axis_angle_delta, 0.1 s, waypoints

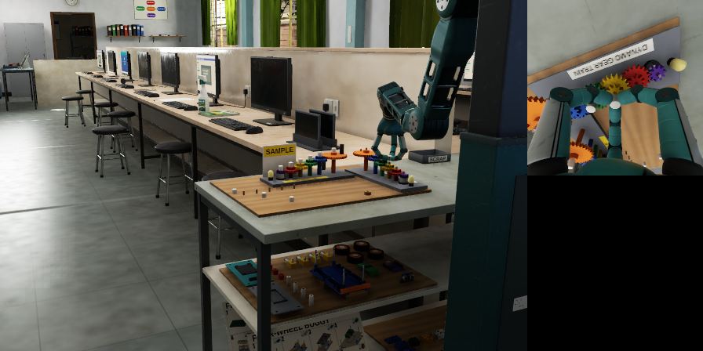R 503 -129 857, 0 1 -100, -67 74 0, 9, tips 0 -13 135, 11 6 136, -12 7 136. Base. Camera -960 968 1241, 89 -38 -24, -40 -92 0

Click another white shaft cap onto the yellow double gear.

position: 0.1 0.0 -0.6; rotation: 0.97 -0.23 0.00 4.1; gripper: 0.0; thumb: 0.0 0.8 -0.6; index: -1.3 -0.8 -1.1; middle: 1.4 -0.8 -1.1
base: 0.0 0.0 0.0
